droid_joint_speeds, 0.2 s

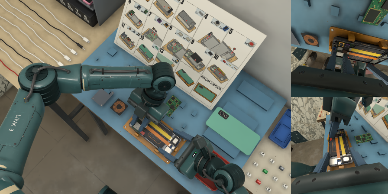R joints 47 26 -69 94 -92 44 -46, 430 75 42, 1 84 -55, 100 0 2, 64. L joints 69 35 -82 82 96 -104 48, 411 185 40, -50 0 -87, -1 -100 0, 21. Torso joints 377. Base. Camera 260 39 861, 27 21 -94, 63 -78 1

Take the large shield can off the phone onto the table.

[0.00, 0.00, 0.00, 0.01, 0.00, 0.00, 0.01, 0.42, 0.02, 0.01, 0.02, 0.02, 0.02, -0.03, 0.02, 0.86, 0.000, 0.000, 0.000, 0.00]
